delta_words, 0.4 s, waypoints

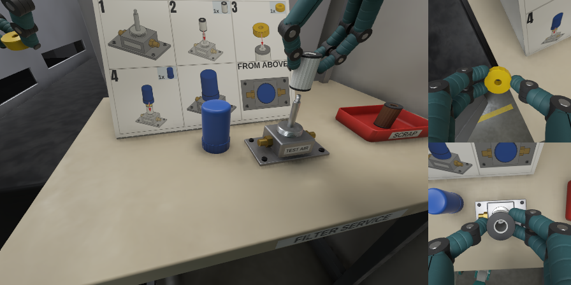R 136 57 289, -7 94 34, 98 -1 22, 23, tips 0 -20 145, 12 19 146, -12 20 146. L -271 25 291, -2 94 34, 96 12 -26, 24, tips 0 21 145, 12 -20 146, -12 -21 146. Base. Head 0 35. Camera 220, 0 58 82, 100 0 0

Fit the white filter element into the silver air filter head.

R right 3 down 1 away 2 tipaway 0 close 14t500513496i500490497m500488496 L right 0 close 14t500486495i500511496m500511496 B500500500
